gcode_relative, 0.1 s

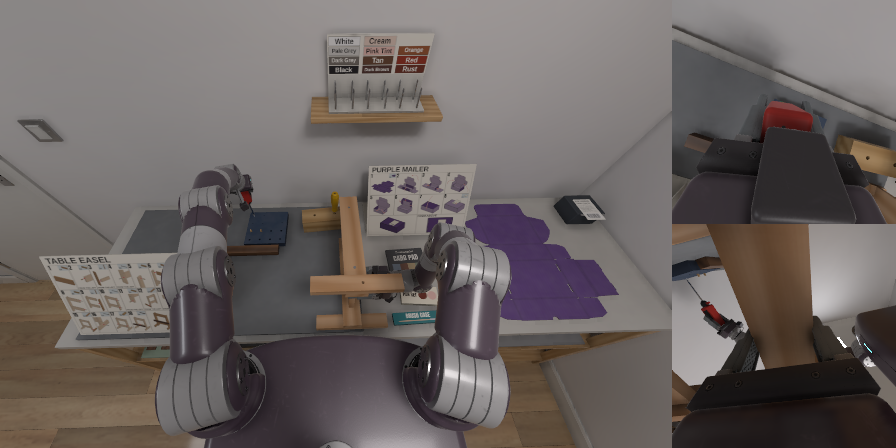R 358 -56 156, -2 100 0, -100 -2 6, 70. L 732 341 207, 55 13 -82, 22 -98 0, 46. Base. Head -1 53. Camera 18 -2 925, 60 -1 -80, -2 -100 0

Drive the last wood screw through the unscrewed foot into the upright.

T1 G91 G1 X0.0 Y0.0 Z0.0 A0.0 B0.0 C0.0 S59.8
T2 G91 G1 X0.1 Y-0.9 Z0.0 A-0.1 B-0.1 C0.0 S36.2
